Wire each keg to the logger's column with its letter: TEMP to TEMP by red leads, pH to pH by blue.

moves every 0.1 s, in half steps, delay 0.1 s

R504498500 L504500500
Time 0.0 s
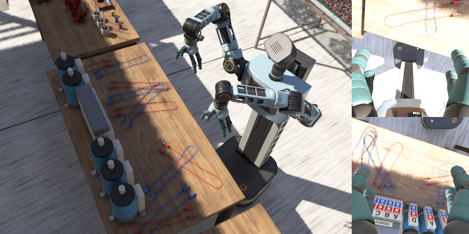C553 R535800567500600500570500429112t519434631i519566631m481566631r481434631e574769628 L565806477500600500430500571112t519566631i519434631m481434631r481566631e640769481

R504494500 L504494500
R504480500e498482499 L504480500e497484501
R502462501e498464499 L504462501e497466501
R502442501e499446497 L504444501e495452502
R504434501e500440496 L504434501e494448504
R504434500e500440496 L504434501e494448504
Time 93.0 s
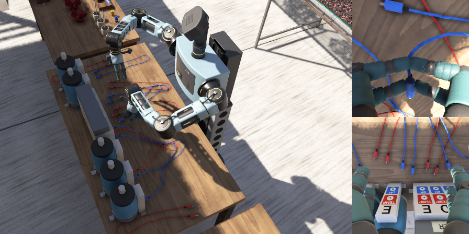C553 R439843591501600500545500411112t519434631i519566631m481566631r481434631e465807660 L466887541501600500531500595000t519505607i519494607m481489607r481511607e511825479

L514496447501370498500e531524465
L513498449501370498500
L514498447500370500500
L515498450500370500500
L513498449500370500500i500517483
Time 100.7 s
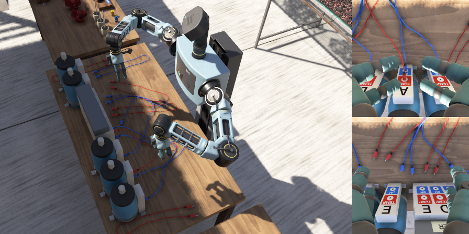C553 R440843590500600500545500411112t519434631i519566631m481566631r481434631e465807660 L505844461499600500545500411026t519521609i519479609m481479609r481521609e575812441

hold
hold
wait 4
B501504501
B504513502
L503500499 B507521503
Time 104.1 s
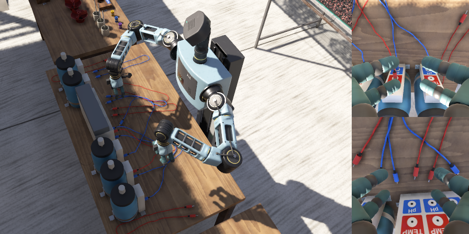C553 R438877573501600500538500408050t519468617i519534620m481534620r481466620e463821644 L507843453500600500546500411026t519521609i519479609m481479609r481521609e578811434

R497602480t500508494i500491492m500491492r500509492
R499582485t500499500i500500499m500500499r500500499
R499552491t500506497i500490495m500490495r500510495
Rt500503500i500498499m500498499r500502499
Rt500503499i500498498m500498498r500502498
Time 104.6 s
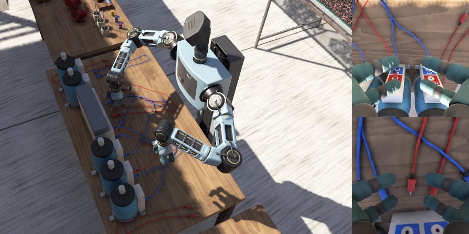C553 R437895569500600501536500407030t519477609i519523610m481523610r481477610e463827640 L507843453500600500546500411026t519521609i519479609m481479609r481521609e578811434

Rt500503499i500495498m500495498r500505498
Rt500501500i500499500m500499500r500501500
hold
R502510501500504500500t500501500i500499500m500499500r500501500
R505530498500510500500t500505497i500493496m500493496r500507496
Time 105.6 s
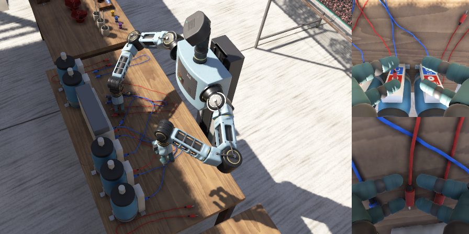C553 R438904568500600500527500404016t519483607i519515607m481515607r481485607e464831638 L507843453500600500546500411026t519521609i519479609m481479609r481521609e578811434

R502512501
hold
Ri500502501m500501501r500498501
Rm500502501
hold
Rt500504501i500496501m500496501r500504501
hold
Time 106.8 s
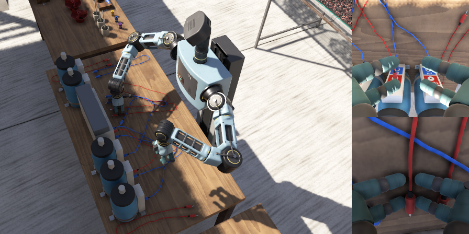C553 R438906568500600499526499403007t519488609i519512609m481513609r481487609e464832638 L508843453500600500546500411026t519521609i519479609m481479609r481521609e578811434

Rt500504500i500495500
Rt500504501i500496501
Rt500504501i500496501
Rt500502499i500497498m500497498r500503498
Rt500507494i500488491m500487492r500513492
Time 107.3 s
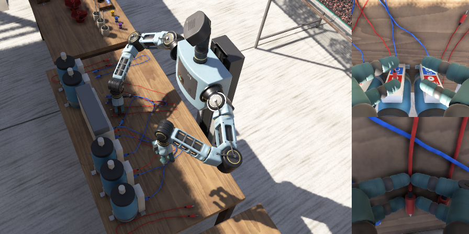C553 R438906568500600499526499403000t519493609i519508609m481514609r481485609e464831638 L508843453500600500546500411026t519521609i519479609m481479609r481521609e578811434

Rt500512489i500482483m500480484r500520484
Rt500513488i500480481m500480482r500520482
R502498501
R502472501i500483483r500519483e493484502
R502440501m500481483
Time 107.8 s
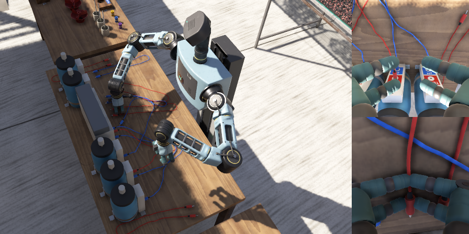C553 R438906568500600499526499403000t519495607i519505607m481511607r481488607e464831638 L507843453500600500546500411026t519521609i519479609m481479609r481521609e578811434

R502402501500498500500
R506382496500496500500
R519382473500494500500
R532396444502492501500
R547420415502490501500t500511490
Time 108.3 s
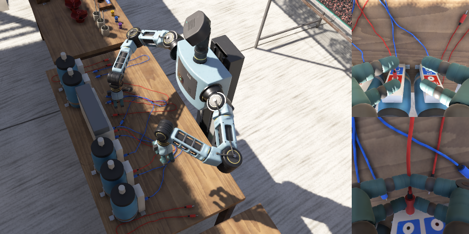C553 R439887566499600499528499404000t519495607i519505607m481511607r481488607e461825639 L508843453500600500546500411026t519521609i519479609m481479609r481521609e578811434

R556440397500490500500
R564458389499490502500
R565468386499490502500
R568476385499488502500
R567484382499488502500
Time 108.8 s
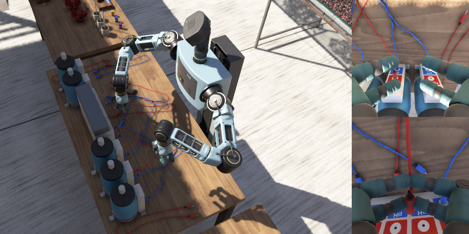C553 R450876545498600500534500406000t519495607i519505607m481511607r481488607e455829619 L507843453500600500546500411026t519521609i519479609m481479609r481521609e578811434

R567492382497488501500e495510378
R567496380497490501500
R567502382497490501500
R565506381497490501500
R563510381497490501500
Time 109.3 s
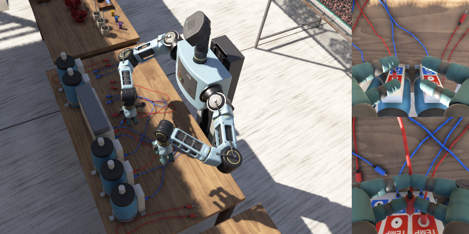C553 R463875521498600500541500409000t519495607i519505607m481511607r481488607e456831594 L507843453500600500546500411026t519521609i519479609m481479609r481521609e578811434

R560514382497492501500
R553520383497494501500
R541524387497496501500
R517526406
R496526428
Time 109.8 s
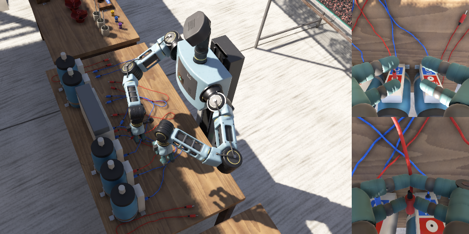C553 R473879496497600500546501411000t519495607i519505607m481511607r481488607e465830571 L508843453500600500546500411026t519521609i519479609m481479609r481521609e578811434

R486520458
hold
hold
R497500501497500501500
hold
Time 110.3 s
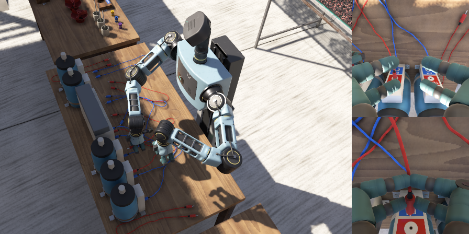C553 R472882489497600499546500411000t519495607i519505607m481511607r481488607e468829566 L507843453500600500546500411026t519521609i519479609m481479609r481521609e578811434

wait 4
R499498504
hold
hold
hold
R485498494
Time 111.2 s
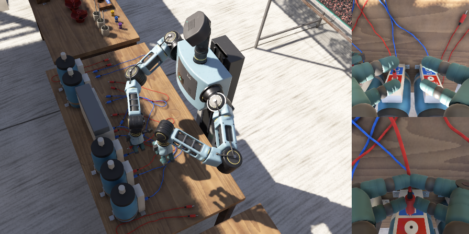C553 R471882489497600498546500411000t519495607i519505607m481511607r481488607e467829566 L507843453500600500546500411026t519521609i519479609m481479609r481521609e578811434

R472496485
R465496480499498502500
R468496483
R473498487
R478498491
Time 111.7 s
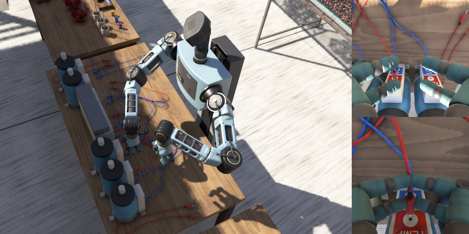C553 R465882485496600498547500411000t519495607i519505607m481511607r481488607e469826563 L507843453500600500546500411026t519521609i519479609m481479609r481521609e578811434

R481498493
R485498494
hold
hold
hold
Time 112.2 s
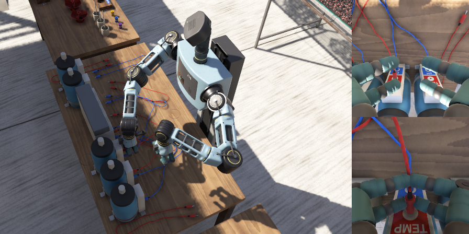C553 R463882484496600498547500412000t519495607i519505607m481511607r481488607e470825562 L508843453500600500546500411026t519521609i519479609m481479609r481521609e578811434

hold
R485498494
R474498490
R472498489
R478500491
R492498499
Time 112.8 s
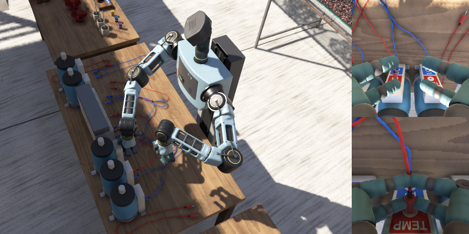C553 R461882483496600498547500412000t519495607i519505607m481511607r481488607e471824560 L508843454500600500546500411026t519521609i519479609m481479609r481521609e577812434

R502500505
R504500506
hold
R502498505
hold
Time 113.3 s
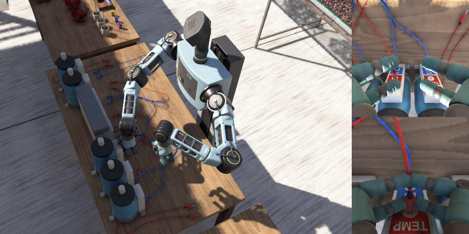C553 R462882483496600498547500412000t519495607i519505607m481511608r481488607e470825561 L507843453500600500546500411026t519521609i519479609m481479609r481521609e577811433

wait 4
R502498505
hold
hold
hold
R500498504t500509492i500485486m500483485r500517485
R499498504t500500497i500496494m500493493r500508493
Rt500488502i500511501m500505500r500496500
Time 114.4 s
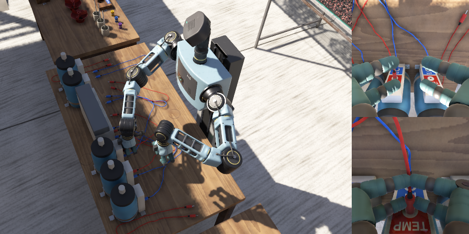C553 R462882483496600498547500412000t519495607i519505607m481511608r481488607e470825561 L507843453500600500546500411026t519521609i519479609m481479609r481521609e578811434

R500498504t500485502i500516502m500510501r500491501
Rt500484503i500518503m500511502r500490502
R503492503t500491502i500511502
R514468509t500497501i500504501m500504501r500497501
R525444518500498500500t500501500m500501500
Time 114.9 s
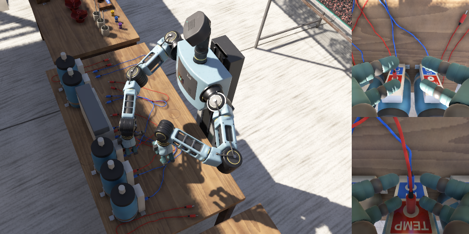C553 R462881484496600498547500411028t519477609i519521609m481522609r481479609e469824562 L507843453500600500546500411026t519521609i519479609m481479609r481521609e578811434

R540438545500490500500m500499500
R547450578501482498500
R535474610501472498500
R515496630501466496500
R490510638503462497500
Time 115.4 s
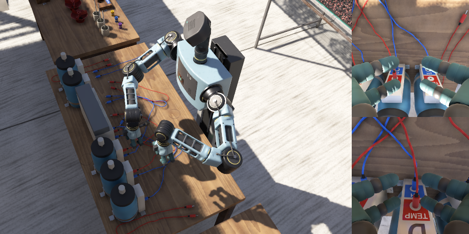C553 R469872496496600497555500417026t519479609i519521609m481521609r481479609e460827576 L508843453500600500546500411026t519521609i519479609m481479609r481521609e578811434

R472518639503460497500
R459520636505458498500
R447522634505458498500
R439522631505458498500
R434522627505458498500
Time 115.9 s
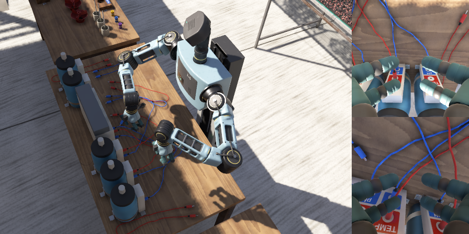C553 R462875522498600497576500435026t519479609i519521609m481521609r481479609e453828602 L507843453500600500546500411026t519521609i519479609m481479609r481521609e578811434

R429524625505460498500
R430532617503464497500
R442554596503470499500
R458578570503478499500
R476586540502486501500
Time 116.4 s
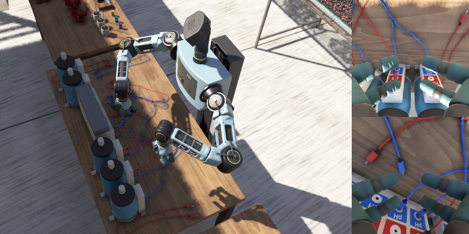C553 R449883545500600499590499457026t519479609i519521609m481521609r481479609e455827623 L507843453500600500546500411026t519521609i519479609m481479609r481521609e578811434

R490580522
R499556508
hold
R501510503
hold
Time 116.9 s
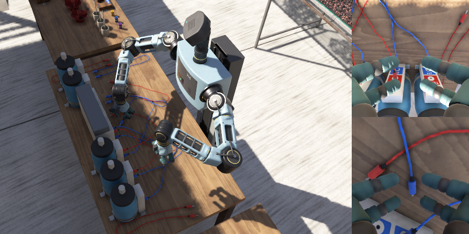C553 R447895548500600500592500461026t519479609i519521609m481521609r481479609e456830624 L507843453500600500546500411026t519521609i519479609m481479609r481521609e578811434

hold
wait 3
R501500498
hold
hold
hold
